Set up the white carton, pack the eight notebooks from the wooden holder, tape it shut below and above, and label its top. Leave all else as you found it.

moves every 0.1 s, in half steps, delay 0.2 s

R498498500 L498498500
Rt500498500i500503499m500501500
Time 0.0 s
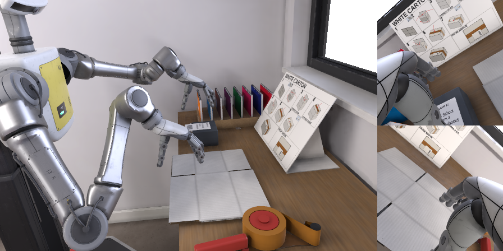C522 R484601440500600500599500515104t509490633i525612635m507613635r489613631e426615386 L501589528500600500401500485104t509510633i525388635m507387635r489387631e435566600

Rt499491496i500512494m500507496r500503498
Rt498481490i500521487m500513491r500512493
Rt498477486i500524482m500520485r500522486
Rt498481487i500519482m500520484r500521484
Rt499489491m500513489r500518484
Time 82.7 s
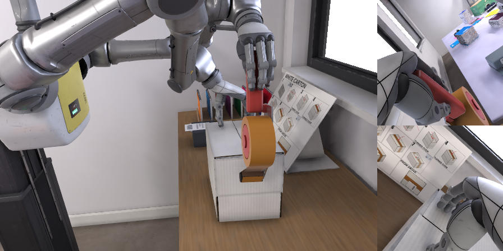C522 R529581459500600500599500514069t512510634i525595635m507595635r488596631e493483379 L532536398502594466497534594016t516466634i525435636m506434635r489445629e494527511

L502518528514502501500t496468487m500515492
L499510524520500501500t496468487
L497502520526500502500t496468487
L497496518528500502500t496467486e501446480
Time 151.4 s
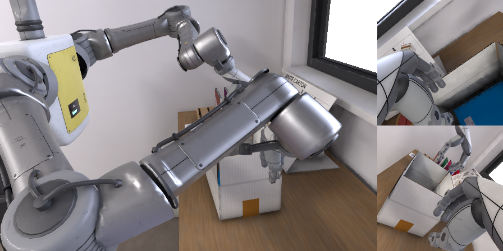C522 R539582385502597526508474596030t515528634i525574635m507574636r489574631e459551316 L536574459488599498401488490046t513480634i525418635m506418635r488418632e485505545

L518496633502500496500
L516496631502500496500
L514498631
L508502632500500496500
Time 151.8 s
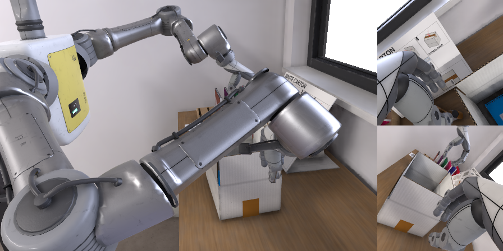C522 R539582385502597526508474596030t515528634i525574635m507574636r489574631e459551316 L541573487491600499401491490046t513480634i525418635m506418635r488418632e473505565

L500504632e432500570
L492504631502502496500e430498564
L484506631e426498561
L476510630500502498500e421498557
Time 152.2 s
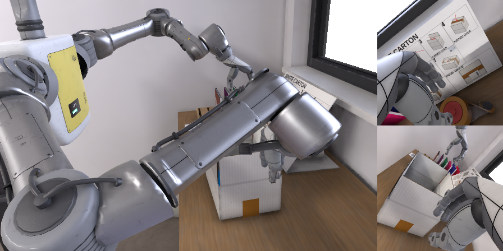C522 R539582385502597526508474596030t515528634i525574635m507574636r489574631e459551316 L542574518494600499401493491046t513480634i525418635m506418635r488418632e459505581

L472512630500504498500
L470512630
L468512630500502498500
L470512626500504496500
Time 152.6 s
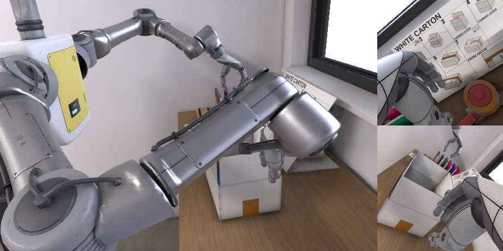C522 R539582385502597526508474596030t515528634i525574635m507574636r489574631e459551316 L538576542495600499400495493046t513480634i525418635m506418635r488418632e441504592

L471512620
L473512614502502498500e453492515
L477514618502502498500
L481516621
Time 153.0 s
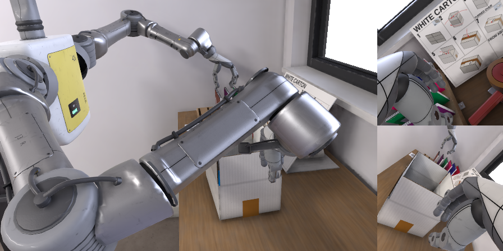C522 R538582385502597526508474596030t515528634i525574635m507574636r489574631e459551316 L532579568497600499400497495046t513480634i525418635m506418635r488418632e426504598

L485520615
L490516597
L494510559
L497502520
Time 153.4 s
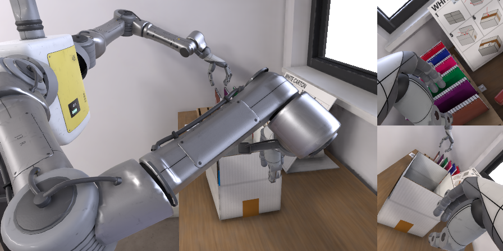C522 R538582386502597526508474596030t515528634i525574635m507574636r489574631e459551316 L529583593497600499400497496046t513480634i525418635m506418635r488418632e421504600

hold
hold
hold
hold
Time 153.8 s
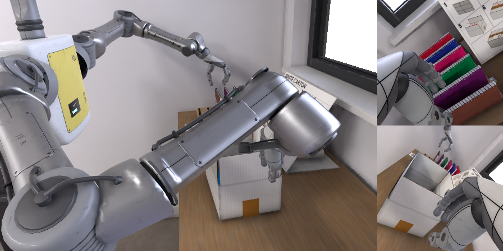C522 R539582385502597526508474596030t515528634i525574635m507574636r489574631e459551316 L529584598497600499400497496046t513480634i525418635m506418635r488418632e421504600

L498498498
hold
hold
L498516498t500497500i500503500m500503500r500504500
L498534498t501496500i500504500m500505500r500506500
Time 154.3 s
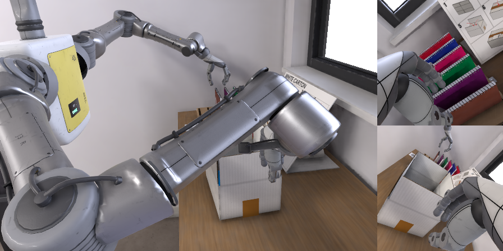C522 R539582386502597526508474596030t515528634i525574635m507574636r489574631e459551316 L529584598497600500400497496046t513480634i525418635m506418635r488418632e421504600

L498544498t501496500i500504500r500506500
L498542500t501496500i500504500m500505500r500506500
L498540498i500504500m500505500r500506500
L498532498t501497500i500504500m500505500r500506500e520512497
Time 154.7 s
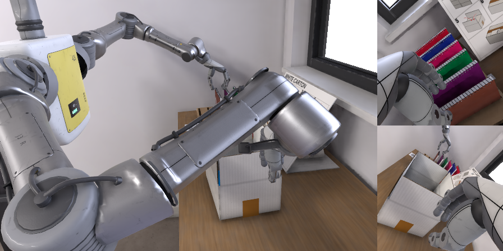C522 R539582386502597526508474596030t515528634i525574635m507574636r489574631e459551316 L529593598497600500400497496037t514476634i525423635m506423635r488425632e423508600

L500524498t501497500i500504500m500505500r500506500
L502518498t501496500i500504500m500505500r500506500
L500516498i500504500m500505500r500506500
L500510500t501496500i500504500m500505500r500506500
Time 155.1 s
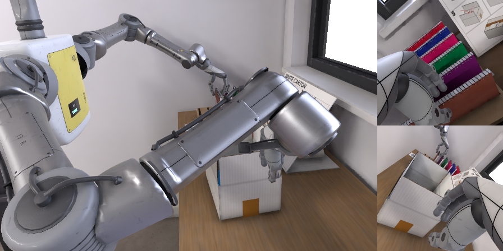C522 R539582385502597526508474596030t515528634i525574635m507574636r489574631e459551316 L530599597497600500400497496027t515472634i525429635m506430635r488433632e425510600

L500506500t501496500i500505500m500505500r500506500
L500504500t501496500i500505500m500505500r500506500
L498502498t501496500i500505500m500505500r500506499
L498502498t501496500i500505500m500505500
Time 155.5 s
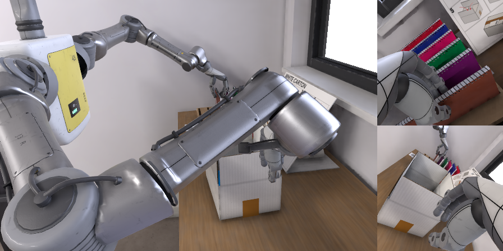C522 R539582386502597526508474596030t515528634i525574635m507574636r489574631e459551316 L530601598497600500400497496016t516468634i525434635m506437635r488441632e426511600

Lt501496500i500505500m500505500r500501500
L498502498t500501500i500505500m500505500
Li500505500
L498502498t500498500i500502500m500501500
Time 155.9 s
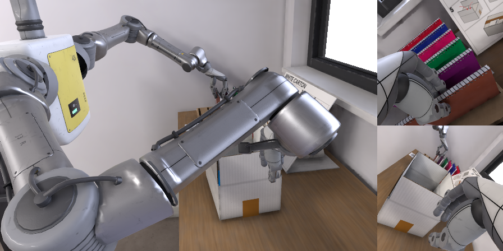C522 R539582385502597526508474596030t515528634i525574635m507574636r489574631e459551316 L530602597497600500400497496008t516466634i525440636m506442636r488443632e426511600

L498502500t502486497i499504498m500501499r500502499
Lt503477493i498508496m500504497r500503499
Lt503473490i498512494m500507496r500504498
Lt503475490m499508496r500505498
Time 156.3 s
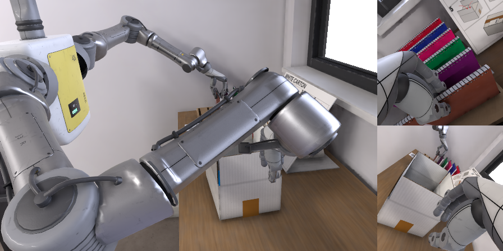C522 R539582385502597526508474596030t515528634i525574635m507574636r489574631e459551316 L530602598497600500400497496004t516463634i525443635m507443635r488443632e426511600

L498496498t503475490i498513494m499509496
L498484498t502475491i497512495
L498466498t502475490r501505498
L498438498t502474490
L496416496t502474490
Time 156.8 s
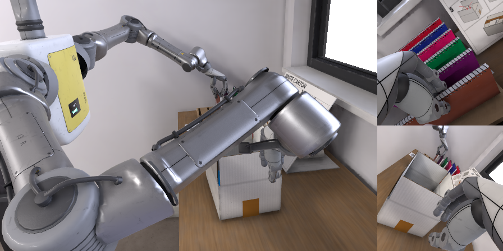C522 R539582386502597526508474596030t515528634i525574635m507574636r489574631e459551316 L530600597497600500400497496004t516464634i525443635m506443635r488443632e425510600

L493408480t502475491
L490410461t502475491
L488414435t502475490i497513494
L485418417t502475490
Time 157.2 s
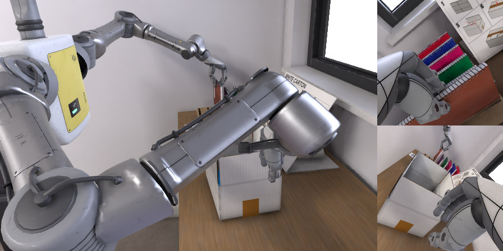C522 R538582386502597526508474596030t515528634i525574635m507574636r489574631e459551316 L529582594498600500400498496004t516463634i525443635m506443635r489444631e420504600

L484422407t502475490e498474494
L488428403t502475490e507476492
L500436396t502475491i499514494r500503499e527482488
L509446391498498500500t502475491
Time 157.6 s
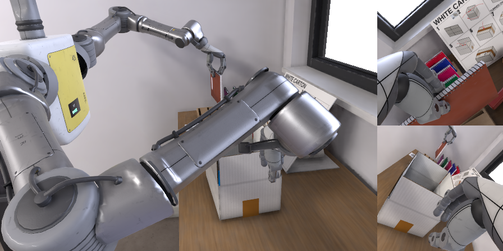C522 R539582385502597526508474596030t515528634i525574635m507574636r489574631e459551316 L526566576498600500400498496004t516463634i523442635m506444635r489445631e417498599

L521456382t502475491
L528464378500498500500t502475490
L536470374500496500500t502475490r500504498
L538474371500496498500t502475490i497513494e597490456
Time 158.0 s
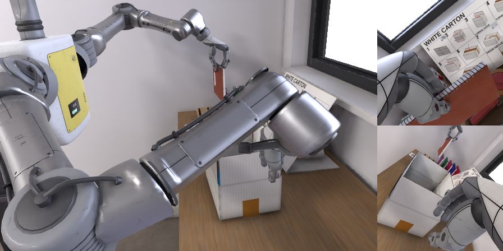C522 R539582386502597526508474596030t515528634i525574635m507574636r489574631e459551316 L530557552498600500400498494004t516463634i525443635m506443635r489444631e428496596

L538474371t502475490e601488446
L534472374500498498500t502475490e598490440
L528476374500498498500t502475490e594492434
L520478375500496498500t502475490e588490428
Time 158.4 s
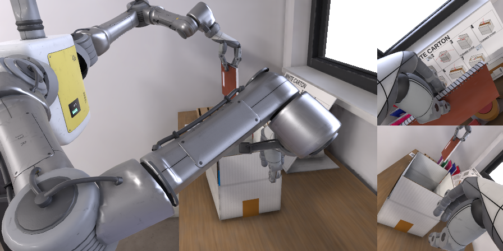C522 R539582385502597526508474596030t515528634i525574635m507574636r489574631e459551316 L539552525499600500400499492004t516463634i524442635m506443635r489445631e448494585

L510482375500498496500t501475490e580490427
L498484374500498494500t501475490e572488425
L486488373500500494500t501475490
L476490373502500492500t501475490r500503499
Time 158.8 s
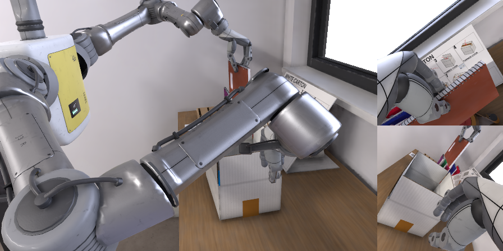C522 R539582385502597526508474596030t515528634i525574635m507574636r489574631e459551316 L542549498501600500401501490004t516463634i524442635m506443635r489445631e464491570

L468494374502500492500t501475490
L462494372500500492500t501475490e554490408
L460496372500502494500t501476490r500504498e550488401
L458496374500502492500t501476490e545490393
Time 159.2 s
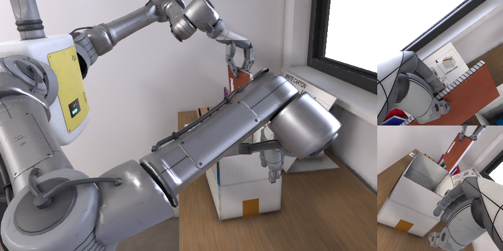C522 R539582385502597526508474596030t515528634i525574635m507574636r489574631e459551316 L536548471506600500401506489004t516463634i524442635m506443635r489445631e477490553

L458496374500500492500t501476490e541494387
L461496382500500494500t501475490r500503499e533494388
L473496428t501475491
L489498477500500498500t501475491
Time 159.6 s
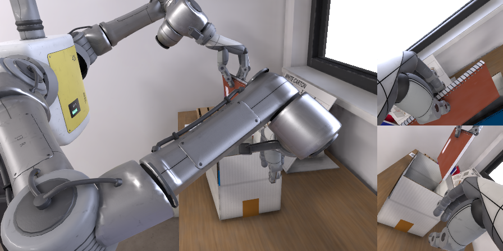C522 R539582385502597526508474596030t515528634i525574635m507574636r489574631e459551316 L529547444511599501401511490004t516463634i524442635m506443635r488445631e485487530

Lt500476491r500504498
Lt500475490
Lt500475490
Lt500475490
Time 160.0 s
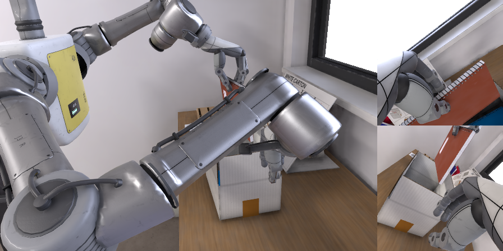C522 R539582386502597526508474596030t515528634i525574635m507574636r489574631e459551316 L527547441512599501401512490004t516463634i524442635m506444635r488445631e486487527

L496516498500500506500t500475490
L492552500497498518500t500475490
L490582503496498526500t500475490
L490590503496498528500t500475490e518556497
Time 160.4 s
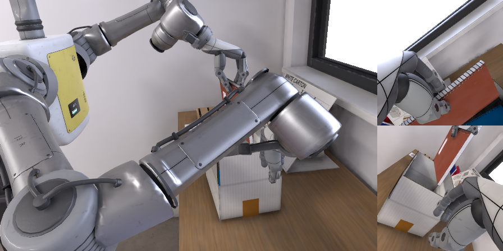C522 R538582385502597526508474596030t515528634i525574635m507574636r489574631e459551316 L527552440506600500401506489004t516463634i524442635m506443635r488445631e487490526

L490588503498498528500t500476490e516554495
L488584501498498528500t500476490e514554495
L486580499495500524500t500476490e512554497
L488572501495500520500t499476491i499513495r501503499e510550497
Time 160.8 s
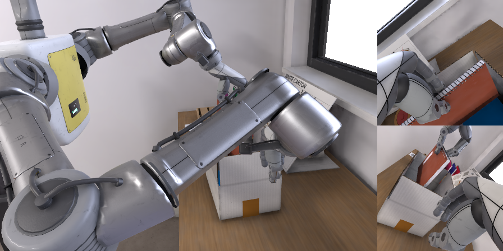C522 R539582385502597526508474596030t515528634i525574635m507574636r489574631e459551316 L524572440485599498402485488004t516463634i524442635m506444635r488445631e490501526

L488570503497500518500t499476491
L488570503497500518500t499476491
L490570501497500518500t499475490i497511495r500504498
L490568499497500518500t499475490
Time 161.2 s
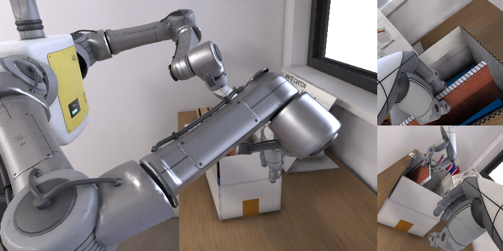C522 R539582385502597526508474596030t515528634i525574635m507574636r489574631e459551316 L521588440471595496405470488004t516463634i526443635m506444635r489444632e492512525

L490552501497500514500t499475490
L494524502t499475490
Lt499474490
Lt500474490r500503499
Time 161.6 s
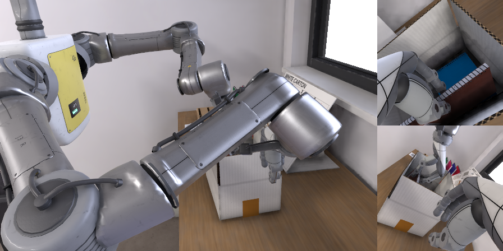C522 R539582385502597526508474596030t515528634i525574635m507574636r489574631e459551316 L520599440461592495409461489004t516464634i525443635m506444635r489445631e492520525

Lt499474490
Lt499474490
Lt499474490i498510496
L496496504t499474490
Lt499474490
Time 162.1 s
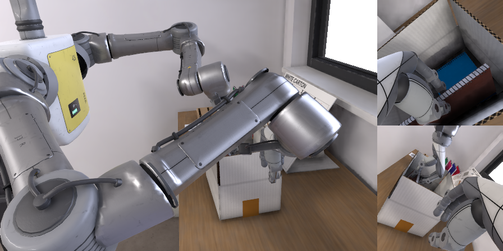C522 R539582385502597526508474596030t515528634i525574635m507574636r489574631e459551316 L520599439462592495408461489004t516464634i524443635m506444635r489445631e492520525

Lt499474490
L498498504500498502500t499474490r500504498
Lt499474490
L500500502500500498500t499480493i499508497m500506497r500503499
